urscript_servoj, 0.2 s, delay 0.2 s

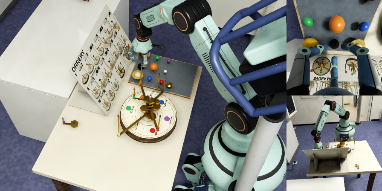R joints 30 45 85 6 43 -105, 478 -293 63, 0 1 -100, 34 94 1, 42, tips 0 -29 147, 25 14 147, -25 14 147. Torso joints 277. Base. Camera 113 698 1265, 19 -54 -82, -92 -38 4
servoj([0.5318, 0.7927, 1.4845, 0.1117, 0.7490, -1.8341])
rq_move(180)
set_thumb([0.000, -0.029, 0.147])
set_index([0.025, 0.014, 0.147])
set_middle([-0.025, 0.014, 0.147])
set_torso([0.277])
set_base([0.000, 0.000, 0.0000])

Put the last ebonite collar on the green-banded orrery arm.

servoj([0.5293, 0.8289, 1.4817, 0.1155, 0.7106, -1.8372])
rq_move(181)
